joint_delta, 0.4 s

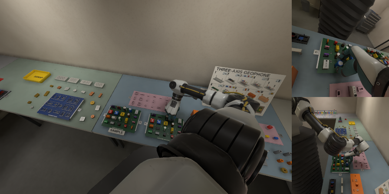R joints -18 61 94 96 -90 -101, 197 -435 47, -17 0 -98, -21 98 3, 14, tips 16 32 124, 24 61 125, 6 61 125, -10 43 56, -22 41 51. Torso joints 445. Base. Head -41 52. Camera 47 -56 737, 47 -41 -78, -66 -75 0

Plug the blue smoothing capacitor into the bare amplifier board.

R512471480472488487486t504528488i497484494m500487494r500499500l501500500 B500500500
